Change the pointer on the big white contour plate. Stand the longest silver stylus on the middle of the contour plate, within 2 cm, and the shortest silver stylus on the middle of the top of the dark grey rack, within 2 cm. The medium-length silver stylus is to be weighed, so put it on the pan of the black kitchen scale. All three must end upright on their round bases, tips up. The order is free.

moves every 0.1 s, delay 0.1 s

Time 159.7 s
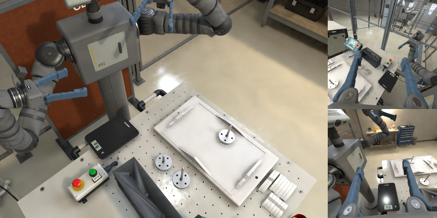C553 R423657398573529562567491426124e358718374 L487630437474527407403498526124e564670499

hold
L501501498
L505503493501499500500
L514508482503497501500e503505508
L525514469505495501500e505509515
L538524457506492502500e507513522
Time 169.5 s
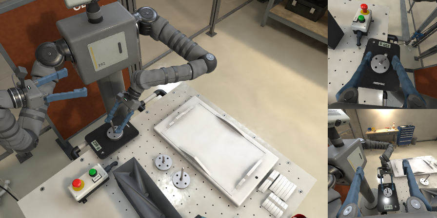C553 R423657398573529562567491426124e358718374 L439740405445567449432500573064e550706474

hold
L504494504500498501500
L509487507499496501500
L517478511499493501500
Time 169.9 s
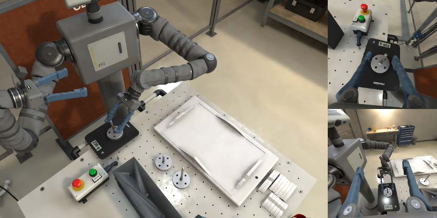C553 R423657398573529562567491426124e358718374 L439740405445566449432500573064e550706474

L524473512499491500500
L535471507499489500500
L545473499499489500500
L551481487499489501500
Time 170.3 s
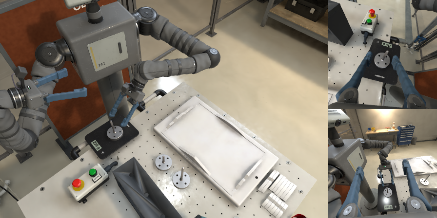C553 R423657398573529562567491426124e358718374 L447731408450565443425501566064e555702480

L554490477499489501500e517490532
L555497471499489501500
L556499469499489501500
L556499468499489501500
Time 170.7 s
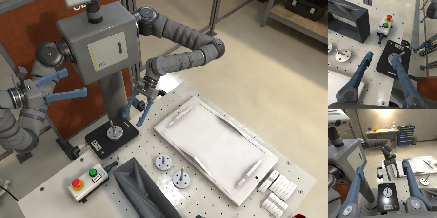C553 R423657398573529562567491426124e358718374 L465727402458564436417500556064e561698491

L556500468499489500500
L555501468499489500500
L554502468499489500500
L549505469499489500500
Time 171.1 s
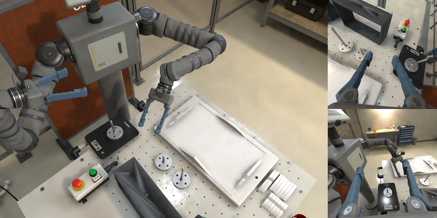C553 R423657398573529562567491426124e358718374 L484726391466563431410500544064e563698497

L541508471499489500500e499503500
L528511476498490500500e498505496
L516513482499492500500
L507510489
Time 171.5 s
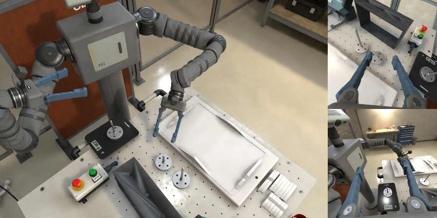C553 R423657398573529562567491426124e358718374 L499729381474562426406500533064e563699498

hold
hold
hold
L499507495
